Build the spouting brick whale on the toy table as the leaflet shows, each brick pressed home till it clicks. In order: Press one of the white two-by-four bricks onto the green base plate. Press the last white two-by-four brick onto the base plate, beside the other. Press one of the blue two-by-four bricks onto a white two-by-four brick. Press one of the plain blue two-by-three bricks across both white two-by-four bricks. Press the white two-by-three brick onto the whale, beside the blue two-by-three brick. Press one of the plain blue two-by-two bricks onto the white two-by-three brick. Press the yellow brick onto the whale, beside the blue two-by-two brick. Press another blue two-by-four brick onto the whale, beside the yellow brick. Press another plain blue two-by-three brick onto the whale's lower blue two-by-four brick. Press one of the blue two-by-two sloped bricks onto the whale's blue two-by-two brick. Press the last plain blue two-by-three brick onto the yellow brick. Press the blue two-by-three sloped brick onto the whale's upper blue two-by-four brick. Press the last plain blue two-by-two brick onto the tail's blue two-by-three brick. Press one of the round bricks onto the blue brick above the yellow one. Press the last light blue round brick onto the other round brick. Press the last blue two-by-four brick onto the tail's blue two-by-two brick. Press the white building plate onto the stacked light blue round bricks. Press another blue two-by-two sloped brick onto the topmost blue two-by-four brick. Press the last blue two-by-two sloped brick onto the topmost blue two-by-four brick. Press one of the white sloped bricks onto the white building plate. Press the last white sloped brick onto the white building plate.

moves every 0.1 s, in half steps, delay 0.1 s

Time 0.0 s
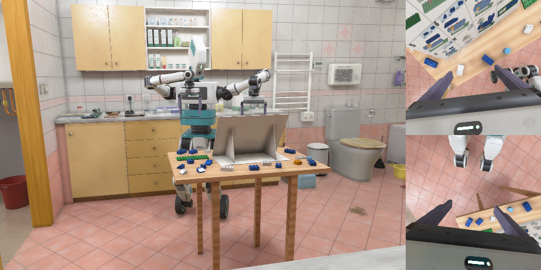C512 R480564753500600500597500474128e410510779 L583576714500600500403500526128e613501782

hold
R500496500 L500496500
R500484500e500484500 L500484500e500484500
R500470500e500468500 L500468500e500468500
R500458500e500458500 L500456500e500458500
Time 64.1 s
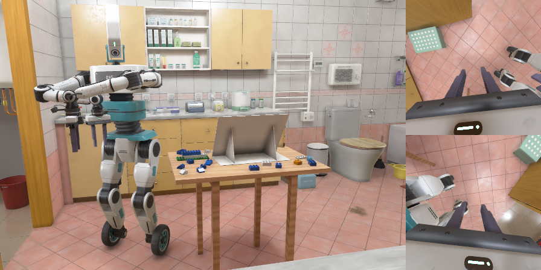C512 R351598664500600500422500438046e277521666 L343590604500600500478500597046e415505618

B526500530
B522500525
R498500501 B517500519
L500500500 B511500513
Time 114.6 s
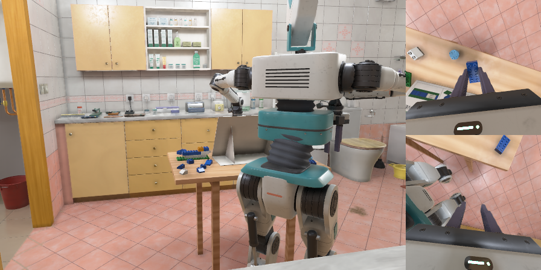C512 R646588572500600500595500531046e713514538 L555608716500600501579500561030e520508657

L419476449498464501500
L420480446500464500500
L420482446500464500500
L418482447497464499500
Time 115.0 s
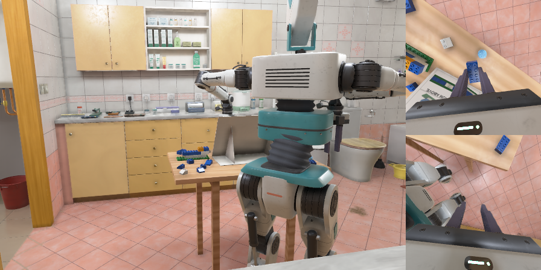C512 R646588572500600500595500531046e713514538 L538603705500600501559499581030e500505646

L418484447497464499500
L418486447498464501500
L419486449500464500500e447510424
L418488447500464500500e452512426
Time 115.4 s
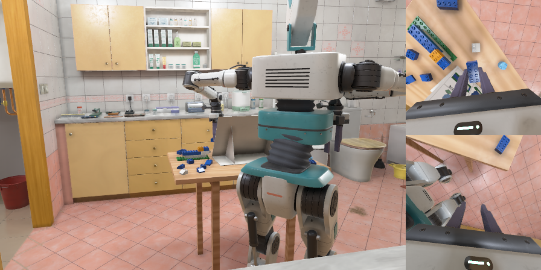C512 R646588572500600500595500531046e713514538 L519599693500600500535500594030e485506631

L417490445498466501500e459512427
L417494445498466501500e465508425
L418498447498464501500e472508429
L425504452500466500500e478504436
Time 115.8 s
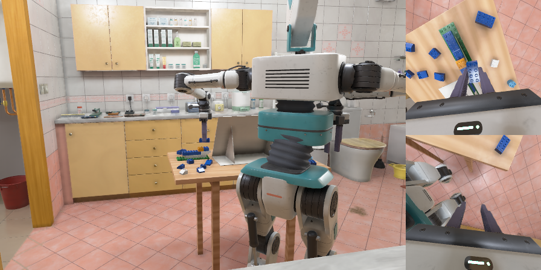C512 R646588572500600500595500531046e713514538 L501597682500600500508500600030e475508614

L434510459500470500500e485508449
L451512470498478501500
L471516482498486501500
L486514492501492502500
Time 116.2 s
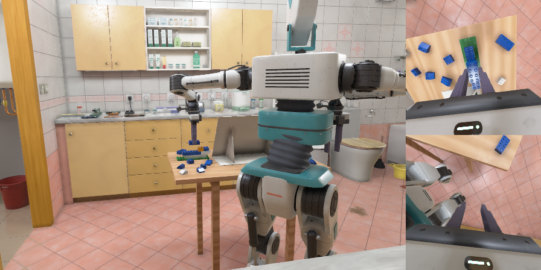C512 R646588572500600500595500531046e713514538 L487598673500600500486500599030e471510602

hold
hold
hold
L501512502
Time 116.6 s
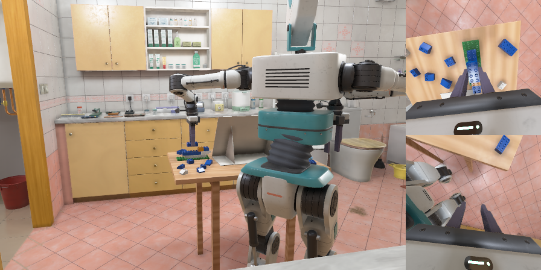C512 R646588572500600500595500531046e713514538 L485600672500600500482500598030e471510601

L501524502499502498500
L502528503
L503524501
L503520501
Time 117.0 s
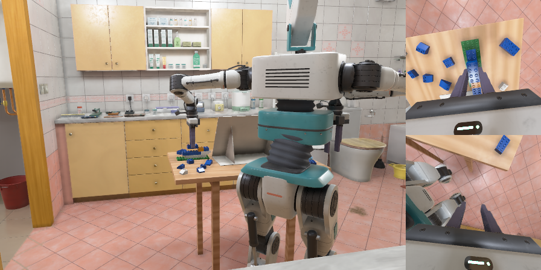C512 R646588572500600500595500531046e713514538 L485604672500600500483500599030e472510603

L500518500
L502516499
L502516499
R500500500 L503522496
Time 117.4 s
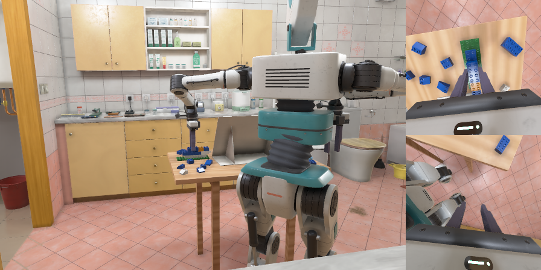C512 R646588572500600500595500531046e713514538 L485607672500600500483500599030e472510604

L504528495497500499500
hold
L503524494
hold
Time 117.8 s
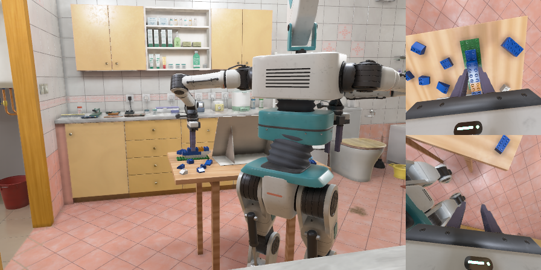C512 R646588571500600500595500531046e713514538 L485608672500600500483500598030e472510605

hold
L501512497
L500502500500500500516
L500500500
hold
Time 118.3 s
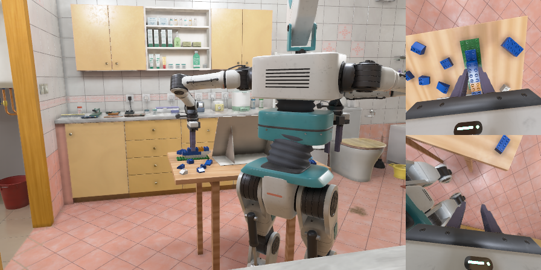C512 R646588572500600500595500531046e713514538 L485608672500600500483500598030e472510605

hold
hold
hold
L500498500
L500486500
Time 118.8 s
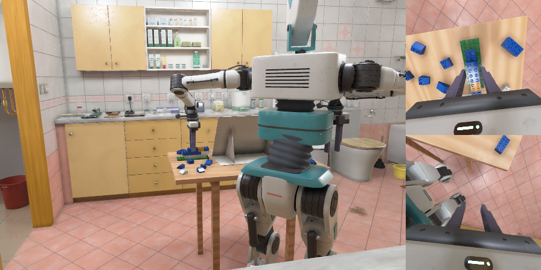C512 R646588572500600500595500531046e713513538 L485608672500600500483500598046e472510605

L502474499e497502486
L511458503500502500500e498502492
L524446510500506500500e499496498
L550450520500512500500e504492520
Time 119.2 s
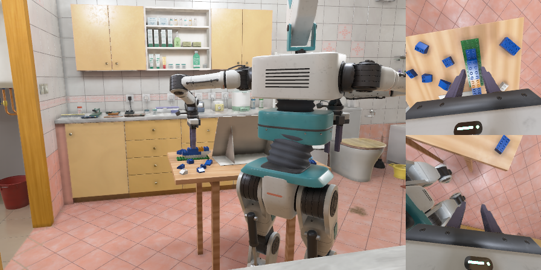C512 R646588572500600500595500531046e713514538 L486602672500600500483500599046e472510603

L577458533500518500500e511494540
L600466540500524500500e519498558
L612470541500528500500
L616474541498530501500
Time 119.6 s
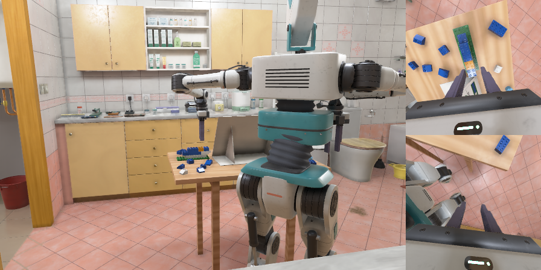C512 R646588572500600500595500531046e713513538 L502593678500600501496499600046e474509610

L618476540497528499500
L617478538499528498500
L618478535502528499500
L619476533502528499500
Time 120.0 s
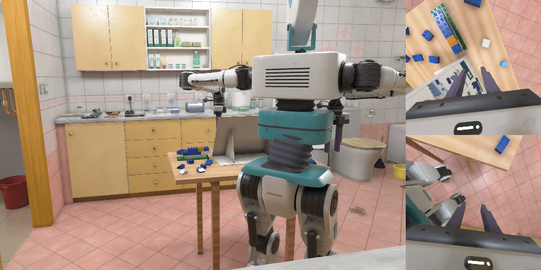C512 R646588572500600500595500531046e713513538 L528587687499600500519501598046e483506629

L619476530499528498500
L620478527499528498500
L622478526502530499500
L623476523502530499500e589480558
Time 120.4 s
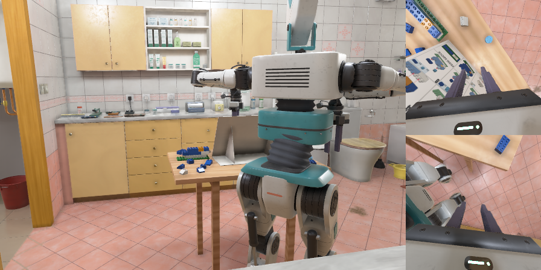C512 R646588572500600500595500531046e713513538 L555582693499600499539501592046e499503645

L622478517500528500500
L622478514502528499500
L622482510501528497500
L623482507499528498500
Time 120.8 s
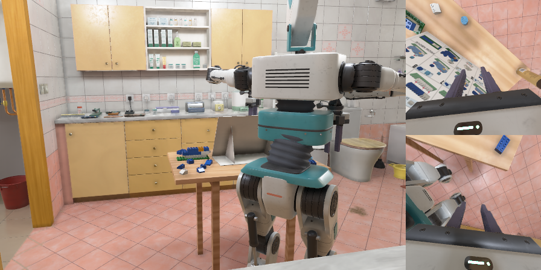C512 R646588572500600500595500531046e713514538 L582577697499600500559501581046e520499656

L624484500500528500500
L626488492502528499500
L624490484502528499500e608496504
L622494476502528499500e607494495
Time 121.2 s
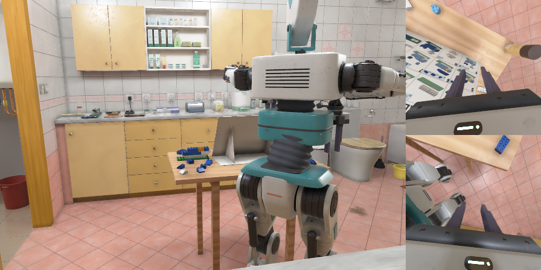C512 R646588572500600500595500531046e713514538 L609574697499600499575501566046e544499661

L619500464502528499500e603502488
L613510451502528499500e593506483
L605518437501528497500
L590528423499530498500
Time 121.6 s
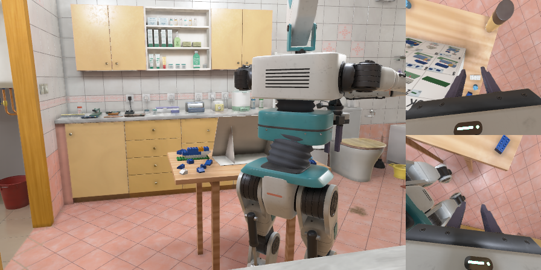C512 R646588572500600500595500531046e713514538 L635574688499600500587501549046e567499659

L574538411500528500500
L556548403502528499500
L539556396501528497500e521516493
L520562395499528498500
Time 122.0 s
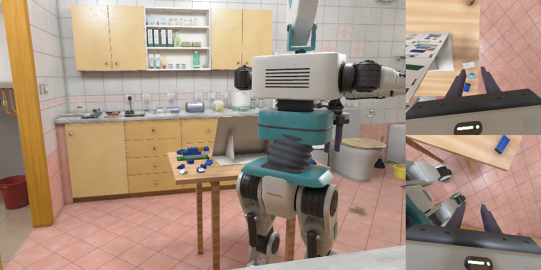C512 R646588572500600500595500531046e713514538 L652582669499600500596501528046e579503654

L506566396500528500500
L493572401500528500500
L484574406497528499500
L480568422497524499500e503528496
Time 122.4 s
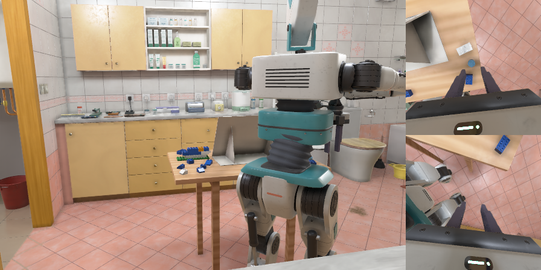C512 R646588572500600500595500531046e713514538 L654597646500600501600500507046e582508653

L480558443500520500500
L485544465500514500500
L490530483498508501500
L495514496
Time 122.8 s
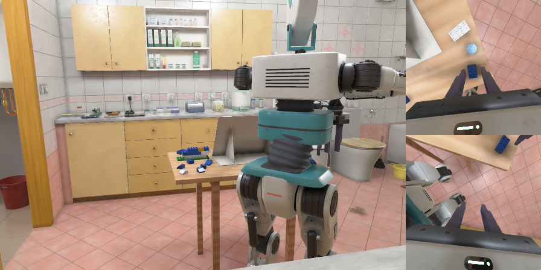C512 R646588572500600500595500531046e713513538 L649610633500600500600500492046e582514652

L497504499
hold
hold
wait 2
L498510501
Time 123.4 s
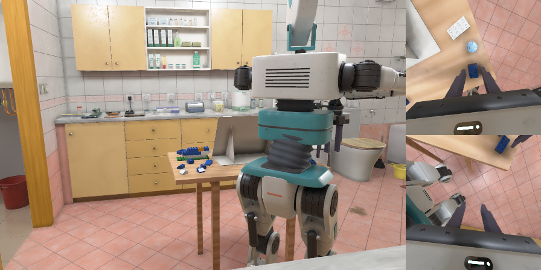C512 R646588572500600500595500531046e713513538 L649611632500600500600500490046e582515652

L497522499
L496530497
L499530498
L500524500
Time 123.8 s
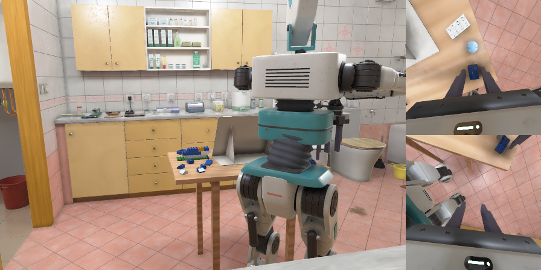C512 R646588572500600500595500531046e713513538 L648615632499600500600501490046e582518651

L500516500502500499460
L500510500502500499460
L500504500500500500460
L500500500500500500464
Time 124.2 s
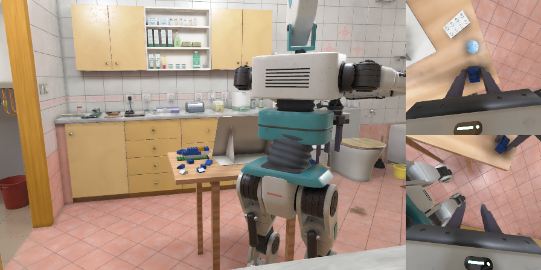C512 R646588572500600500595500531046e713513538 L648619632500600500600500490035e583520651

L500498500
L500486500
L502472503e497478506
L508454514500502500500e499466507
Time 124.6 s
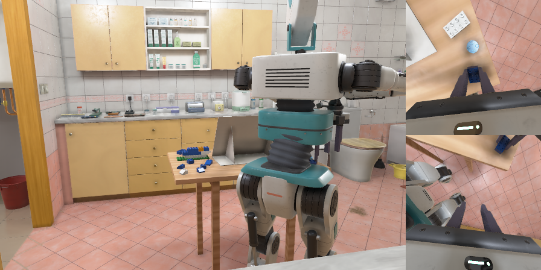C512 R646588572500600500595500531046e713513538 L648618632500600500600500490030e583520651

L514436529498504501500
L521420550498510501500
L523414570500516500500
L521412580500518500500
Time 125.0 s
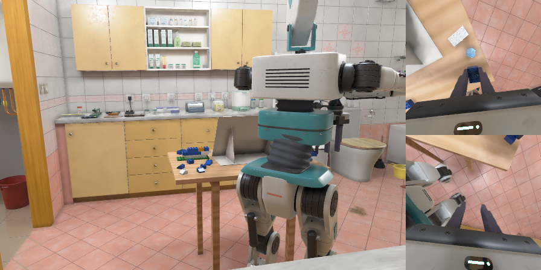C512 R646588572500600500595500531046e713514538 L651605638500600500599500486030e582512653

L514412586500518500500
L500414591500518500500
L488418594500520500500e485460506
L473426595502520499500
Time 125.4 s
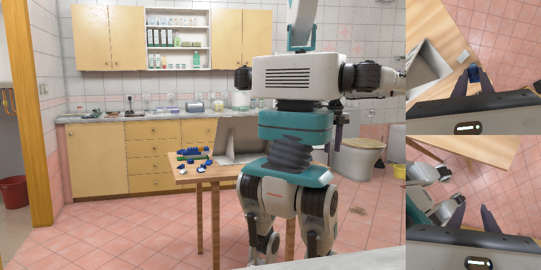C512 R646588572500600500595500531046e713514538 L654585657500600499596500473030e580504654

L456434593503518501500
L437444588501518502500
L419454581500518500500
L405468571500518500500e421480519
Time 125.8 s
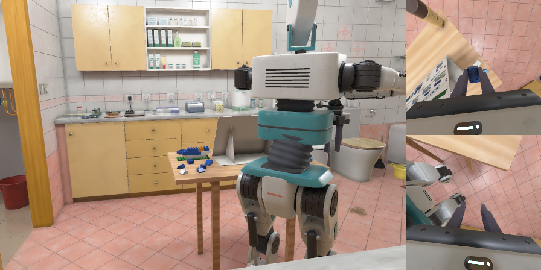C512 R646588572500600500595500531046e713514538 L645571677500600500591500459030e573498657

L393480559501520502500
L387490547501520502500
L381498536500518500500
L378504527498518501500
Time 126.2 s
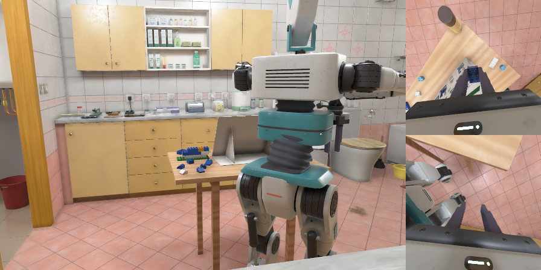C512 R646588572500600500595500531046e713514538 L622565691500600500584500446030e553495661

L375508519499518503500e399502492
L376514512501518502500e397504484
L377516504500518500500e394510474
R500500500 L376520500498518501500e399516467
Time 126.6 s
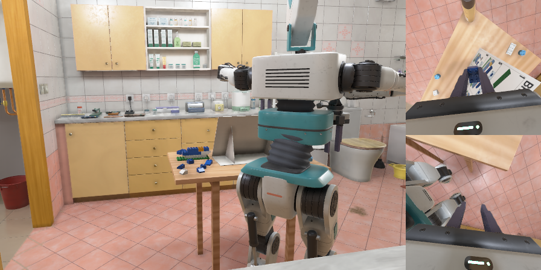C512 R646588572500600500595500531046e713513537 L595567696500600501576500435030e529496659

L377522497498518501500e408512462
L377524493499518503500e411516455
L379524487501520502500e414518447
L378524483500520500500
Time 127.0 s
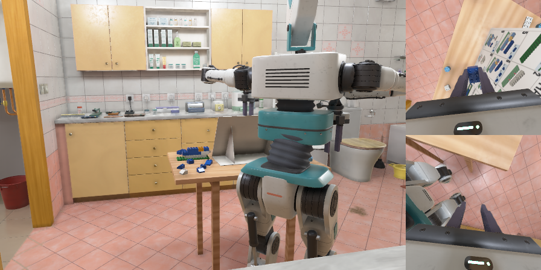C512 R646588572500600500595500531046e713513537 L568572696500600500566500425030e507500651

L379524480498518501500
L379528476499518503500
L380528473499518503500
L381526470500518500500
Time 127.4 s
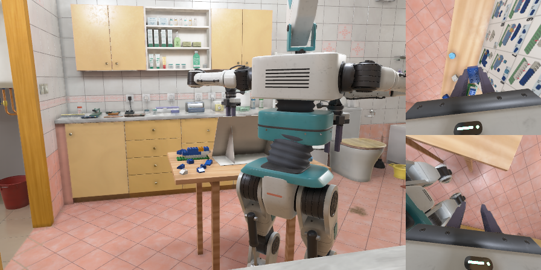C512 R646588572500600500595500531046e713514537 L541577692500600500554500416030e490504637

L382526469500518500500
L383528466500518500500
L383528462499520503500e465512428
L384528459499520503500e469514423
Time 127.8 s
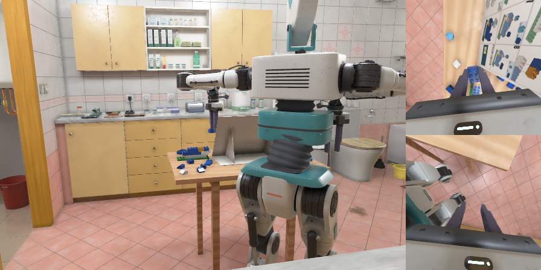C512 R646588572500600500595500531046e713514537 L515584685501600500542500409030e478507620

L387530457500518500500e476512431
L391532455500518500500e480504435
L392532454501518502500e485506440
L410534461501516502500e490504453
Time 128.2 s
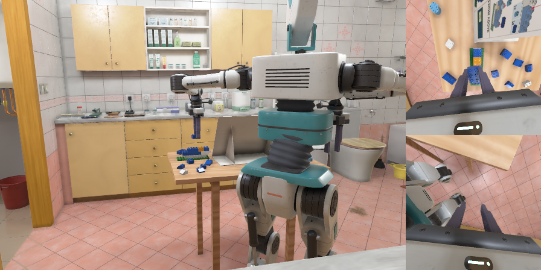C512 R646588572500600500595500531046e713514538 L489590676501600500528500404030e472509604

L431536470500514500500e495506471
L462524485
hold
L500500500
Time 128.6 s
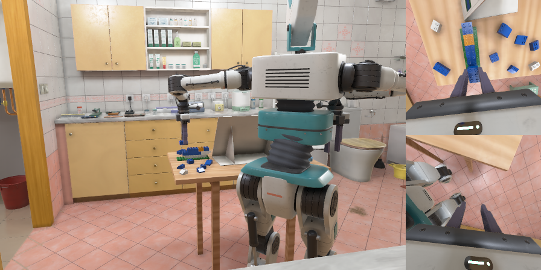C512 R646588572500600500595500531046e713513538 L474597669501600500519500402030e470511597

hold
L500502500
L498510501500502500500
L495518503501504502500
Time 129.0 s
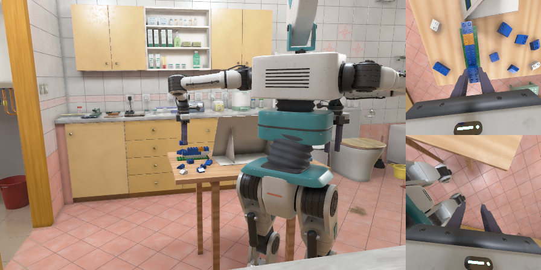C512 R646588572500600500595500531046e713513538 L474597669500600500519500402030e470510597

L497514502
L498506501
hold
hold
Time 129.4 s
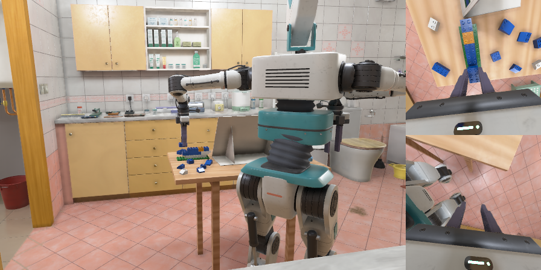C512 R646588572500600500595500531046e713513538 L473600670500600500517500401030e471511598

L500512500
L500526500
L503528501
L503524501
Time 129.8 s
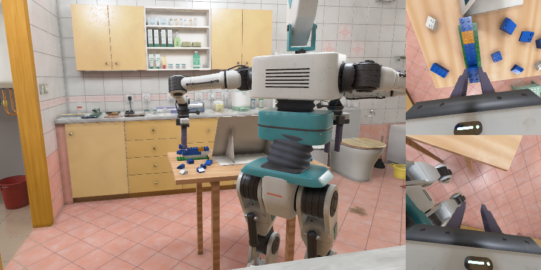C512 R646588572500600500595500531046e713513538 L473604670500600500517500402030e471511599

L503520501
L503518501
L501514502499500498500
L500510500
